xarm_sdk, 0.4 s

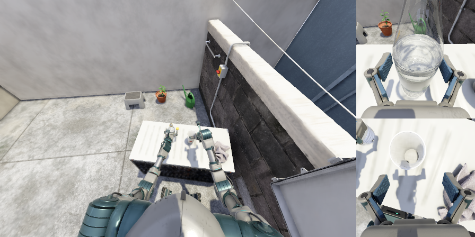R 579 -71 794, 41 16 -90, 35 -94 -1, 96. L 660 151 714, 95 -5 -30, -5 -100 0, 85. Base. Head 8 52. Camera 86 12 1655, 61 8 -79, 14 -99 0
right.set_servo_cartesian([579.1, -71.1, 793.6, -179.2, -26.2, 20.1])
right.set_gripper_position(850)
left.set_servo_cartesian([659.8, 150.8, 714.2, 179.3, -72.7, -2.4])
left.set_gripper_position(752)
base.move(0.0, 0.0, 0.0)
head.move(8.0, 52.0)

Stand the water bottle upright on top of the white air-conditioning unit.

right.set_servo_cartesian([528.2, -125.5, 832.0, -179.6, -32.4, 36.7])
left.set_servo_cartesian([659.2, 150.2, 714.4, 179.5, -72.6, -2.5])
left.set_gripper_position(535)
base.move(0.1, 0.0, 0.0)
